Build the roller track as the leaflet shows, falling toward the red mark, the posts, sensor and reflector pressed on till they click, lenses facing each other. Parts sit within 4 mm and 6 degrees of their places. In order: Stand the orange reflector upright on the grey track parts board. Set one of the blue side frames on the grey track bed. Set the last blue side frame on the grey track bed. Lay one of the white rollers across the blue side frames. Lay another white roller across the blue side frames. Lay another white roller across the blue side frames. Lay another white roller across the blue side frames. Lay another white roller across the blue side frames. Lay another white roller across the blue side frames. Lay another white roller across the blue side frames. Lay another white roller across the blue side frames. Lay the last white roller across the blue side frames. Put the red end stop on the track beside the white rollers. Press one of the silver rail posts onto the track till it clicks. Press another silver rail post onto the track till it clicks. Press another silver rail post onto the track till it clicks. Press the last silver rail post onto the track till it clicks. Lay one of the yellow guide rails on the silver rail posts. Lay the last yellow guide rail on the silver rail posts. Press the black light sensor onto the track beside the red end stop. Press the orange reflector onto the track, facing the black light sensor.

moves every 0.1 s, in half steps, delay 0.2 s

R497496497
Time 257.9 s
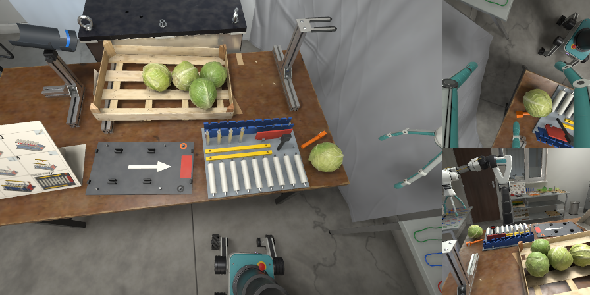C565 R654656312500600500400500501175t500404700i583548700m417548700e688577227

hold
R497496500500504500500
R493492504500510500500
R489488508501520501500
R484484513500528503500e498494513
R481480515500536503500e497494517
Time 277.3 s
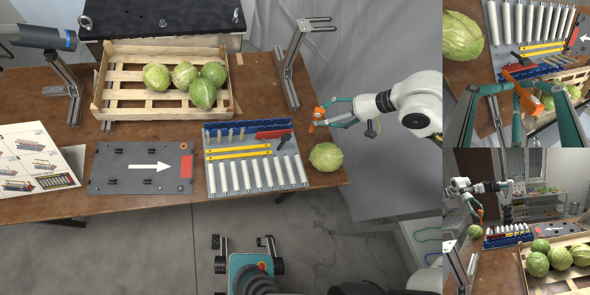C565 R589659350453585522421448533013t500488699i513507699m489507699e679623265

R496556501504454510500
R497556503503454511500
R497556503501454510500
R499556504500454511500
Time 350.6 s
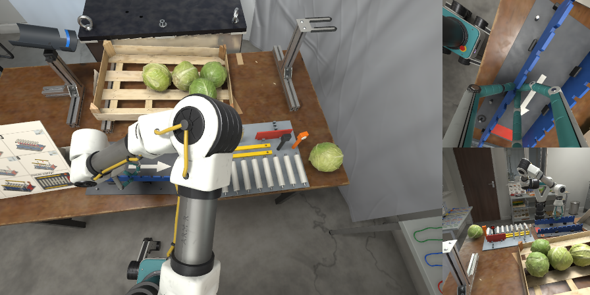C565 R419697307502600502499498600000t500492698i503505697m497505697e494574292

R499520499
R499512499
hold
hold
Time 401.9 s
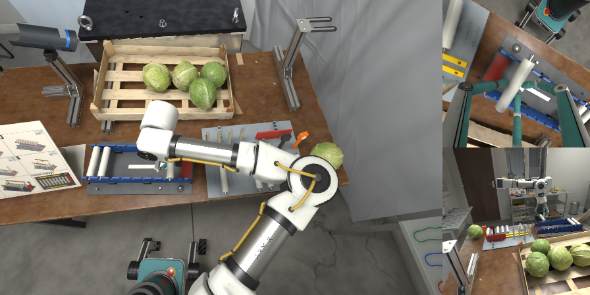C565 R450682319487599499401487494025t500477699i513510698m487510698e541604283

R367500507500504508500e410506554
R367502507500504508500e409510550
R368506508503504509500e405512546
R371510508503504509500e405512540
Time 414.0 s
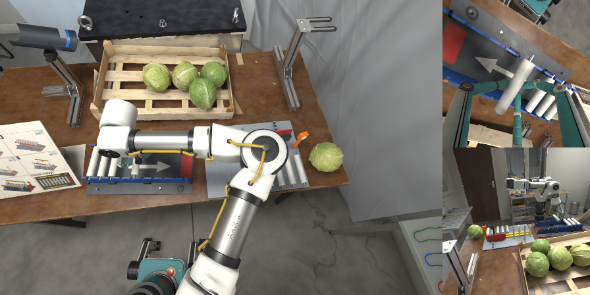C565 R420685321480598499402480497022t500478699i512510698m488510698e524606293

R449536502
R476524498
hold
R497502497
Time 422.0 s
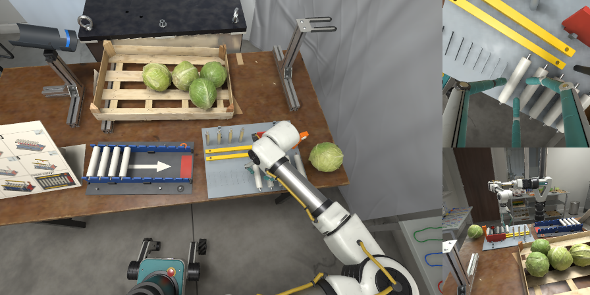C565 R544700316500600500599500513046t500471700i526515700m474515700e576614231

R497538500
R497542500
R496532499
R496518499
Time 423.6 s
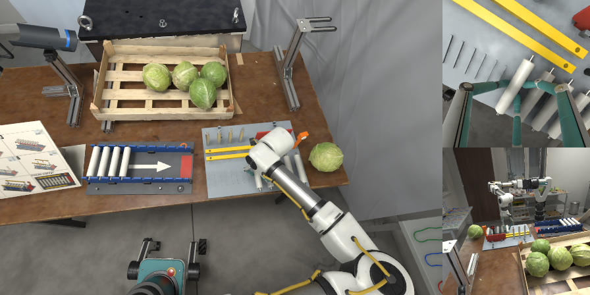C565 R544708316500600500599500513026t500478699i514511698m486511698e576616232

hold
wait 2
R499484499
R499472499
R499464499
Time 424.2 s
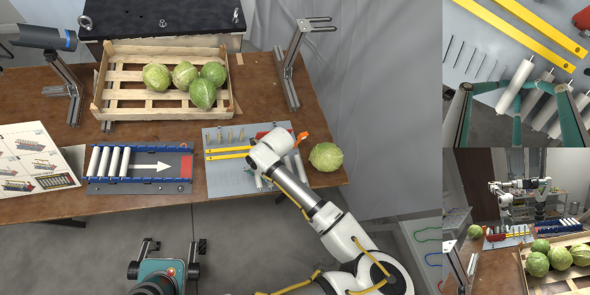C565 R544708316500600500599500513025t500478699i514511698m486511698e576616232

R497462497
R499462499
R499464499
R499474499
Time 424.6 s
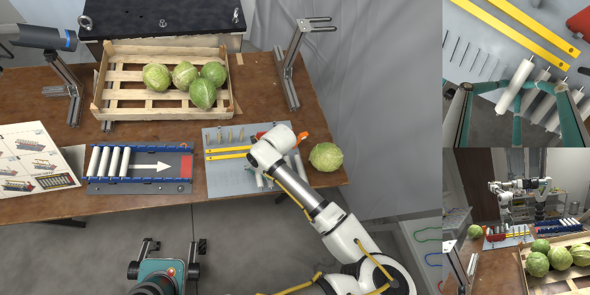C565 R544703316500600500599500513025t500478699i514511698m486510698e576615231

hold
hold
hold
hold
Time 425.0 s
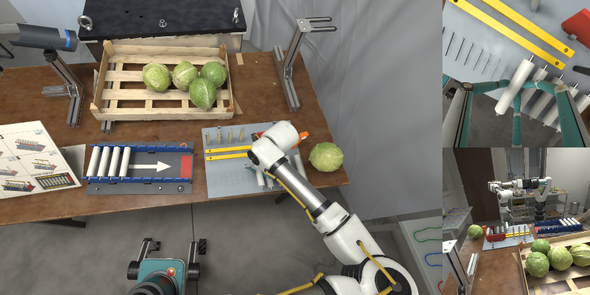C565 R544699316500600500599500513025t500478699i514511698m486510698e576615231

hold
R496476499501496499500
R496452499501488499500e501488496
R493426499501476499500e500482497
R492410497500466497500e500478497
R487402498500458497500
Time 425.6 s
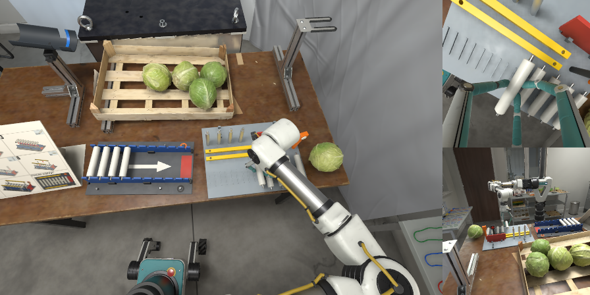C565 R544695317501600501599499517025t500478699i514511698m486510698e576614230

R484396498500454497500
R479394498501452496500
R473394498501452496500
R465398498501452496500
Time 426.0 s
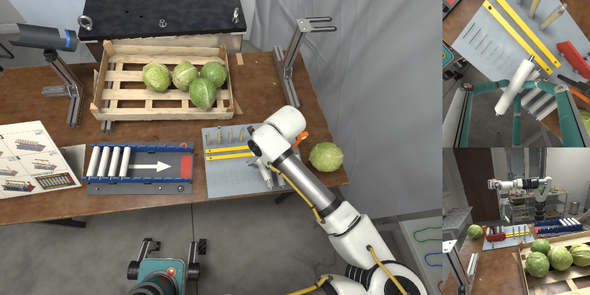C565 R542678317502600502591498540025t500478699i514511698m486510698e576610230

R458402500500452497500
R448406501501452499500e488462520
R439412501501454499500
R428422501503454497500
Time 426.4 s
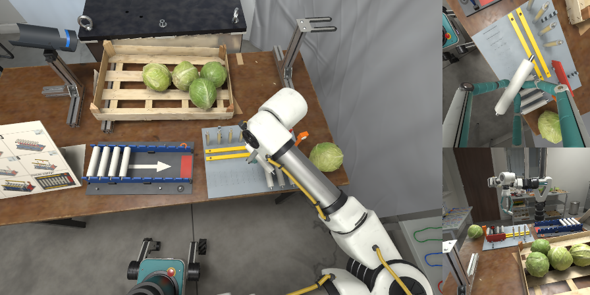C565 R535660317503600504574495567025t500478699i514511698m486510698e574604234

R417434500503452497500
R408448500503452497500
R401462502501452499500
R398474502503452500500
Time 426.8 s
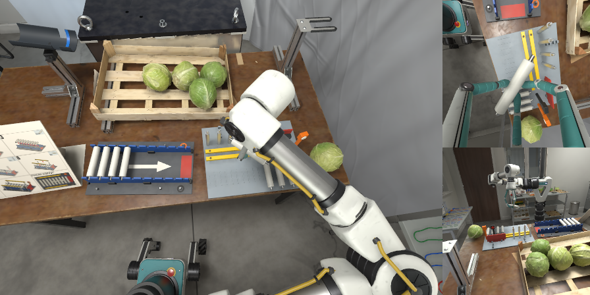C565 R524649318503600507555493583024t500478699i514511698m487510698e572599238

R395486502503452500500e474470539
R395492502503452500500
R394494503503452500500
R394498503504452501500
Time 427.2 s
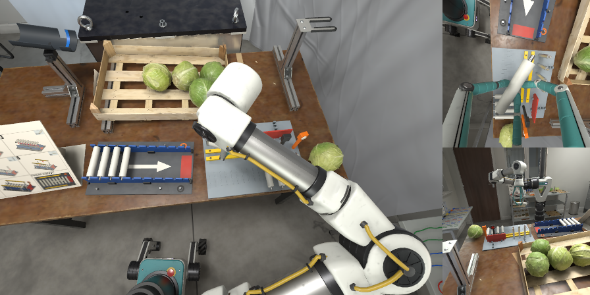C565 R507645318502600509530491595024t500478699i514511698m487510698e567593246

R395498502504452501500
R395498502504454501500e466482545
R395496502504454501500e461480546
R394498503504452501500e458480546
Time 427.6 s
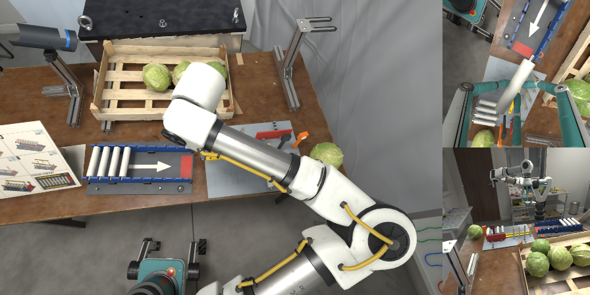C565 R489645319499599511502489599024t500478699i514511698m487510698e561588255

R394498503504452501500
R395498502504452501500
R395496502503452503500
R397496503503452503500
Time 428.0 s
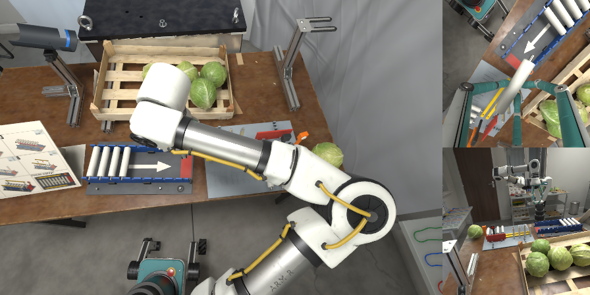C565 R471645320496599513474487596024t500478699i514510698m487510698e553584263

R395498504504452504500
R395502504504452504500e446498547
R397508503504452504500
R400518503503452503500
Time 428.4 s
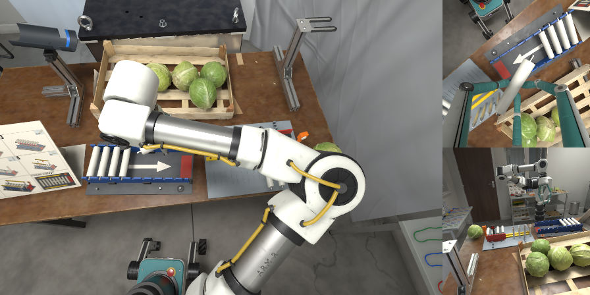C565 R453645321491599513448485584024t500478699i514510698m487510698e543583273

R401530502503452503500
R408544503503454503500
R415556502504454504500e456538543
R428568501503452506500e466542539
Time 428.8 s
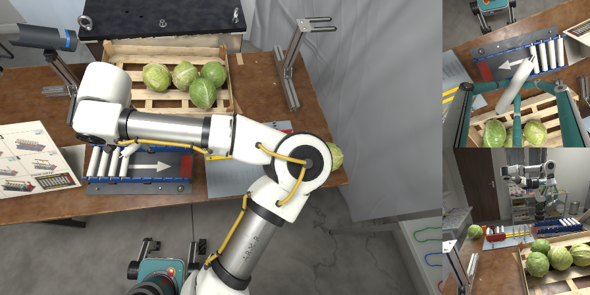C565 R434650322486598510425482563024t500478699i513510698m487510698e530585284

R438578502503452506500
R449586502501452504500
R459592501501452504500
R469596500501452504500
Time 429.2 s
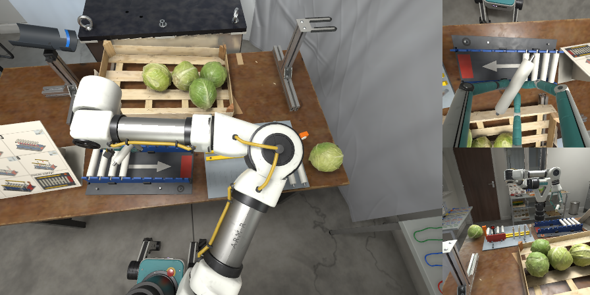C565 R423661323481598507412480543024t500478699i513510698m487510698e525590289

R477598500501454504500e493568518
R484596501501456504500e494564514
R487590501501458504500e494558511
R490578498501468504500e499552507
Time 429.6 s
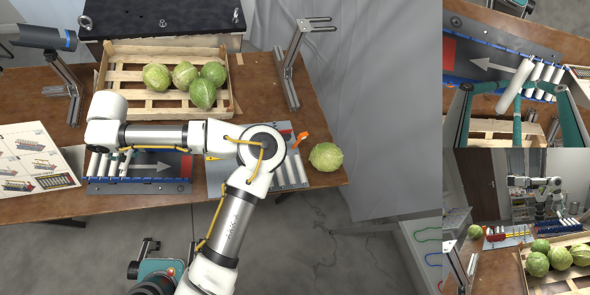C565 R418678323478597502404478517024t500478699i513510698m487510698e522601294

R494564497500478503500
R497538497
hold
R499504499
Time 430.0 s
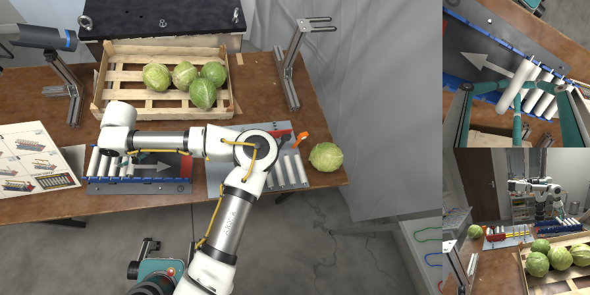C565 R417691323476597497403476499024t500478699i513510698m487510698e521610295

R499500499501500499500
hold
hold
R499500499503500500500
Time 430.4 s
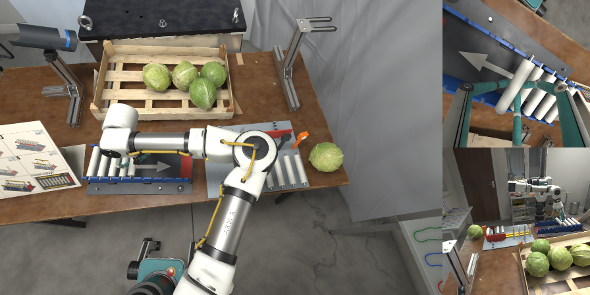C565 R417693323476597497403476498024t500478699i513510698m487510698e521611295

R497504497506500500500
R497514497
R499520499
R499526499
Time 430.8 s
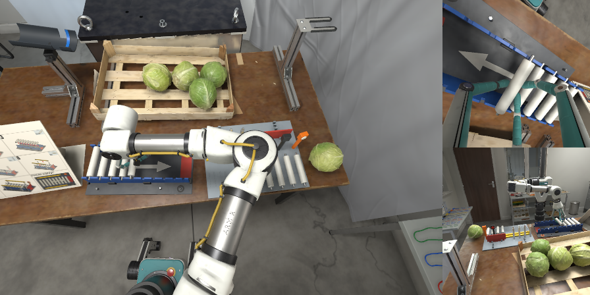C565 R417694323476597500403476498024t500478699i513510698m487510698e521612295

R497524500
R497516497
R497508497
hold
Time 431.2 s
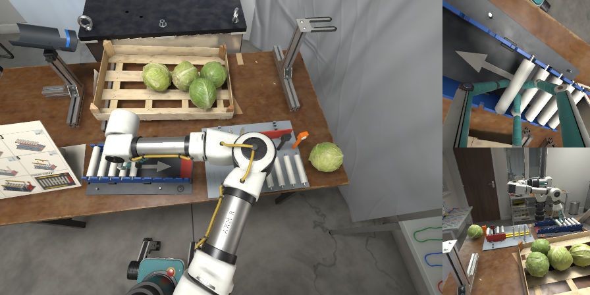C565 R417698323476597500403476497024t500478699i513510698m487510698e521614296

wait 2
R501498499t500506498i498496499m503496499
Rt500503499i502498500m498498500
Rt500495500i509503501m491503501
Rt500494501i511503502m489504502
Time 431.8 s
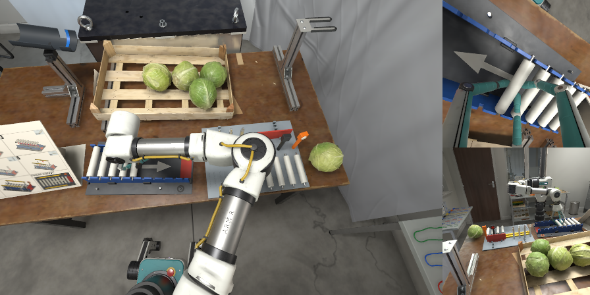C565 R417699323476597500403476497024t500478699i513510698m487510698e521615296

Rt500494501i511503502m489503502
Ri505502501m495502501
Rt500499500i501501500m499501500
R499494499i499500500
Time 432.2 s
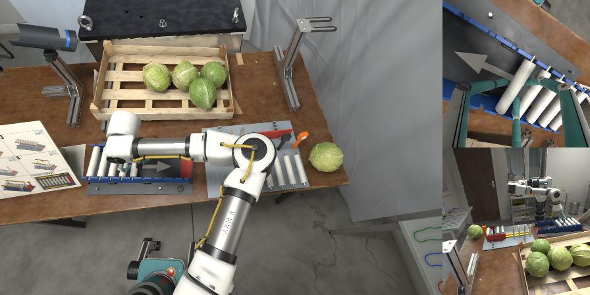C565 R417699323476597500403476497044t500472700i525514700m475514700e521615295

R499478499m501500500
R499456499500502500500t500499500i501501500m499501500
R497430497500508500500i501501500e504460496
R499412496500518497500e503450494
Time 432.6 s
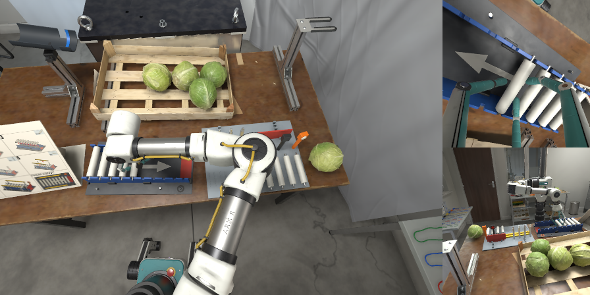C565 R417698323476597500403476497044t500471700i525514700m475515700e521614295

R503398497500530497500e504438490
R507392496499538496500e509434486
R514390495499544496500e509432483
R520392495499546496500e512436480
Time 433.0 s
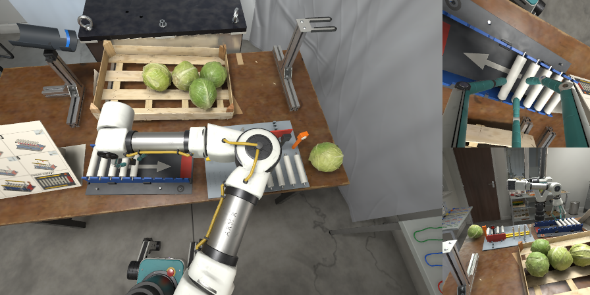C565 R417685323477597502403477506047t500470700i526515700m474515700e521606294

R530394496499546496500e517436475
R540398495499546496500
R551404495499548496500
R561412494499548496500
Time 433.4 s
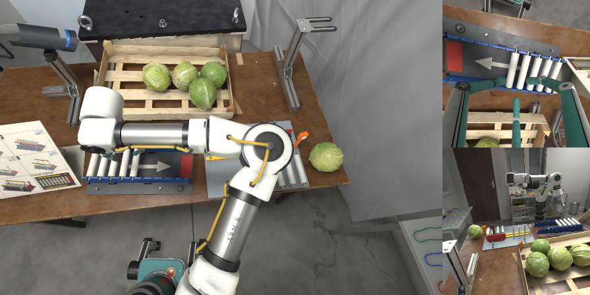C565 R421667323480598507408479532047t500470700i526515700m474515700e523595291

R575424494497548497500
R585438493497546497500e554470453
R593454493496546496500e561478448
R599466493496546496500e563486447
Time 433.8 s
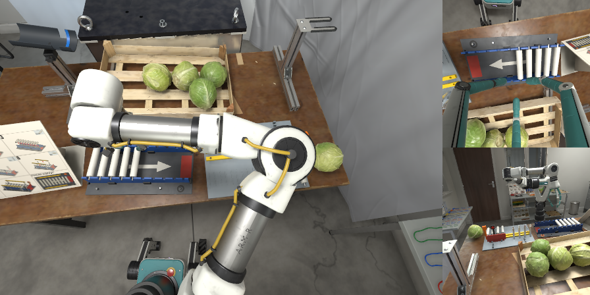C565 R432651323484598512420481556047t500470700i526515700m474515700e529586285

R603480494496548496500e564494446
R605488493497548497500
R605496493497546497500
R606496494497546497500
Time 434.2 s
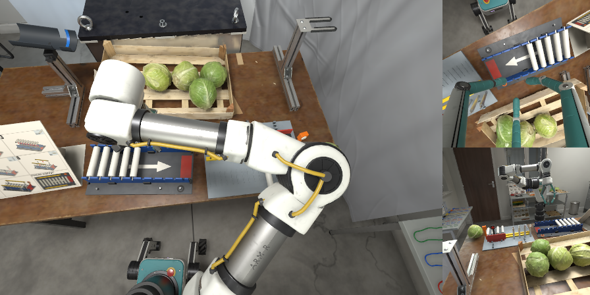C565 R449645322489599513438483577047t500470700i526515700m474515700e540583276

R606498494496546496500
R606498494496548496500
R605498493496548499500e553518443
R605498493496548499500e553520440
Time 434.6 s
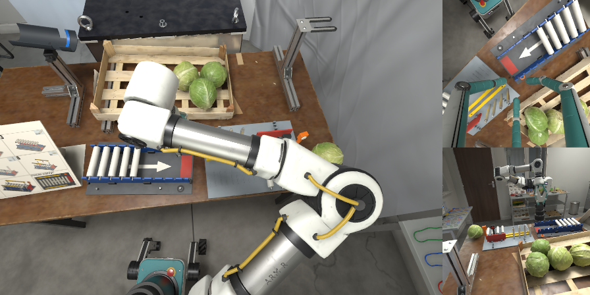C565 R470645321495599514465485592047t500470700i526515700m474515700e553586264

R608498493496546499500e549522441
R606498494496546499500e543526447
R606496494496548499500e539524448
R606496494496548499500e537524447
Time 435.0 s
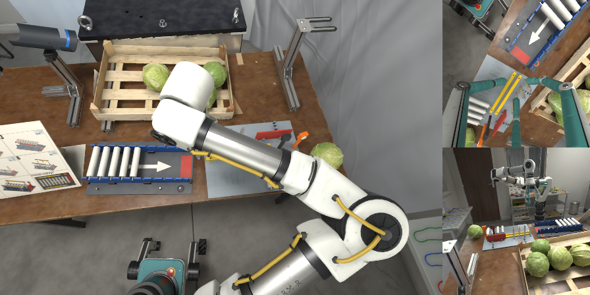C565 R489645320499599512492488599047t500470700i526515700m474515700e561589254

R606496494496548499500
R606498494496546499500
R606498494497546500500
R606502494497546500500
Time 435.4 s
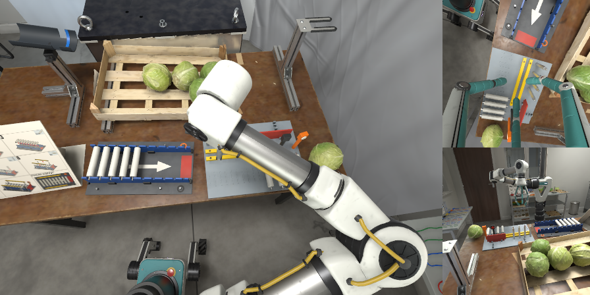C565 R506645320501600510516490598047t500470700i526515700m474515700e566592247

R606508494497548500500
R603516494497548500500
R600530494497548500500
R593544495497546500500e517530463
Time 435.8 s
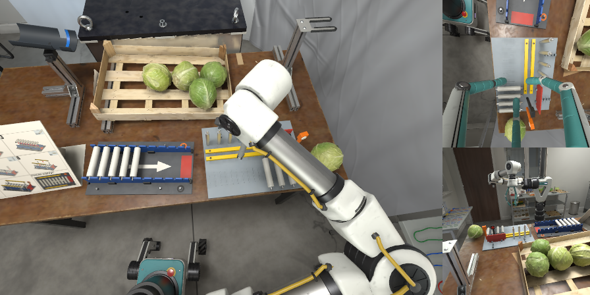C565 R524645319502600507543493590047t500470700i526515700m474515700e571597240

R585562495497546500500
R574574495497548500500
R561584496499548501500
R551592495499548501500
